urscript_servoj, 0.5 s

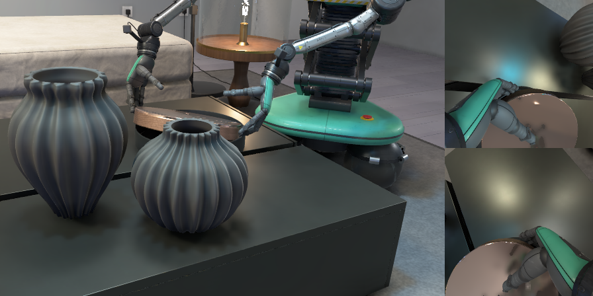R joints 21 49 0 66 72 -43 78, 540 -525 383, 54 61 -58, 7 -72 -69, 96, tips 15 -12 123, 21 105 125, 4 106 125, -12 104 122, -28 105 102. L joints 67 -14 -84 43 14 -36 173, 574 -246 386, 33 -85 -41, -35 -51 79, 96, tips 15 13 123, 21 -105 124, 4 -106 126, -12 -106 122, -28 -104 102. Torso joints 24. Camera 1879 26 810, -90 -21 -37, -25 97 5
servoj([0.3605, 0.8584, -0.0067, 1.1451, 1.2626, -0.7437, 1.3698]) # right
rq_move(0) # right
set_thumb([0.015, -0.012, 0.123]) # right
set_index([0.021, 0.105, 0.125]) # right
set_middle([0.004, 0.106, 0.125]) # right
set_ring([-0.012, 0.104, 0.122]) # right
set_little([-0.028, 0.105, 0.102]) # right
servoj([1.1676, -0.2434, -1.4693, 0.7489, 0.2447, -0.6328, 3.0208]) # left
rq_move(0) # left
set_thumb([0.015, 0.013, 0.123]) # left
set_index([0.021, -0.105, 0.124]) # left
set_middle([0.004, -0.106, 0.126]) # left
set_ring([-0.012, -0.106, 0.122]) # left
set_little([-0.028, -0.104, 0.102]) # left
set_torso([0.024])

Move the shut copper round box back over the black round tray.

servoj([0.2923, 0.9106, 0.0481, 1.1945, 1.3100, -0.7671, 1.3706]) # right
set_index([0.021, 0.106, 0.124]) # right
set_middle([0.004, 0.107, 0.125]) # right
set_ring([-0.013, 0.107, 0.122]) # right
servoj([1.1667, -0.1230, -1.4525, 0.9744, 0.2366, -0.7407, 3.0290]) # left
set_thumb([0.015, 0.012, 0.123]) # left
set_middle([0.004, -0.106, 0.125]) # left
set_ring([-0.013, -0.106, 0.122]) # left
set_little([-0.028, -0.104, 0.103]) # left
